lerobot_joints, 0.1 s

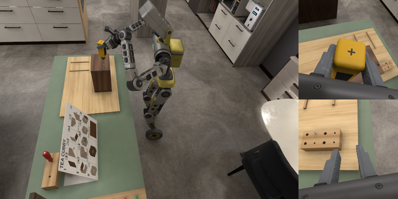R joints 37 83 -52 125 49 -39 -142, 464 -298 992, 70 23 -67, 31 -95 0, 29. L joints 91 48 -42 114 -107 92 36, 484 178 1322, 77 -30 -56, -37 -93 0, 42. Torso joints 463. Base. Camera 297 1195 2019, -12 -63 -77, -99 6 11
{"right_j1.pos": 36.7, "right_j2.pos": 83.1, "right_j3.pos": -52.0, "right_j4.pos": 125.0, "right_j5.pos": 49.3, "right_j6.pos": -39.1, "right_j7.pos": -142.0, "right_grip.pos": 26, "left_j1.pos": 91.1, "left_j2.pos": 48.1, "left_j3.pos": -41.8, "left_j4.pos": 113.6, "left_j5.pos": -106.8, "left_j6.pos": 92.2, "left_j7.pos": 36.1, "left_grip.pos": 38, "t1.pos": 463.4, "forward.pos": 0.0, "left.pos": 0.0, "turn_left.pos": 0.0}

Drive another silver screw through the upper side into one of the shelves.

{"right_j1.pos": 36.7, "right_j2.pos": 83.0, "right_j3.pos": -52.0, "right_j4.pos": 125.0, "right_j5.pos": 49.4, "right_j6.pos": -39.1, "right_j7.pos": -142.0, "right_grip.pos": 26, "left_j1.pos": 90.9, "left_j2.pos": 48.0, "left_j3.pos": -41.9, "left_j4.pos": 113.5, "left_j5.pos": -106.7, "left_j6.pos": 92.1, "left_j7.pos": 36.0, "left_grip.pos": 29, "t1.pos": 463.3, "forward.pos": 0.0, "left.pos": 0.0, "turn_left.pos": 0.0}
